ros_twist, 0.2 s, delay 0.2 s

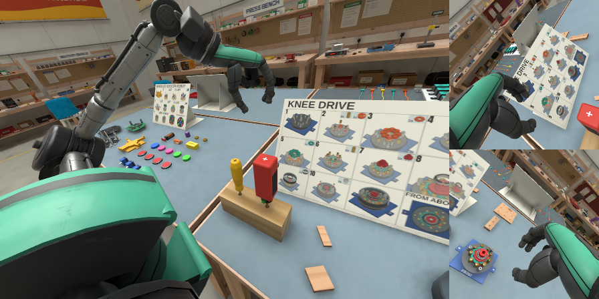R 478 -352 1114, 16 6 -99, 92 34 17, 39, tips 15 20 125, 24 73 125, 6 74 126, -10 40 66, -21 39 60. L 403 348 1120, 17 -6 -98, -92 34 -18, 40, tips 15 -19 125, 23 -75 126, 6 -74 125, -10 -41 66, -21 -39 60. Base. Head 55 26. Camera 145 75 1244, 41 73 -54, 80 -57 -17

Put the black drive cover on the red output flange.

right_twist: {linear: {x: 0.000, y: 0.000, z: 0.000}, angular: {x: 0.00, y: 0.00, z: 0.00}}
right_gripper: {position: 0.039}
right_thumb: {thumb_x: 0.000, thumb_y: 0.000, thumb_z: 0.000}
right_index: {index_x: 0.000, index_y: 0.000, index_z: 0.000}
right_middle: {middle_x: 0.000, middle_y: 0.000, middle_z: 0.000}
right_ring: {ring_x: 0.000, ring_y: 0.000, ring_z: 0.000}
right_little: {little_x: 0.000, little_y: 0.000, little_z: 0.000}
left_twist: {linear: {x: 0.000, y: 0.000, z: 0.000}, angular: {x: 0.00, y: 0.00, z: 0.00}}
left_gripper: {position: 0.040}
left_thumb: {thumb_x: 0.000, thumb_y: 0.000, thumb_z: 0.000}
left_index: {index_x: 0.000, index_y: 0.000, index_z: 0.000}
left_middle: {middle_x: 0.000, middle_y: 0.000, middle_z: 0.000}
left_ring: {ring_x: 0.000, ring_y: 0.000, ring_z: 0.000}
left_little: {little_x: 0.000, little_y: 0.000, little_z: 0.000}
cmd_vel: {linear: {x: 0.005, y: -0.003}, angular: {z: 0.46}}
head: {pan: 0.00, tilt: 0.00}
